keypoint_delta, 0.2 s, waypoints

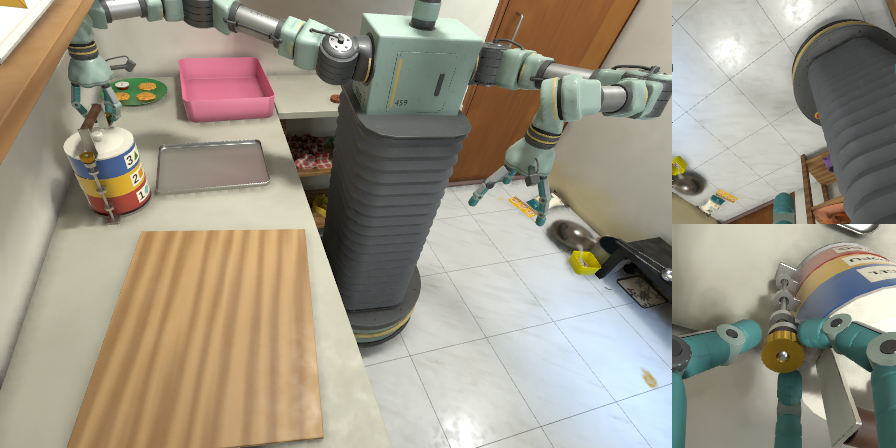R -547 524 893, -1 100 0, 9 0 -100, 32, tips 0 -25 146, 20 7 145, -20 16 146. L 438 495 640, 0 100 0, -98 0 -18, 142, tips 0 82 147, 71 -41 147, -71 -41 147. Base. Camera 732, 7 69 72, 99 -10 0

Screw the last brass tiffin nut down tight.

R500500500499501514502501487t500496501i507508502m493500501 L500500500500500499500501499 B501500500
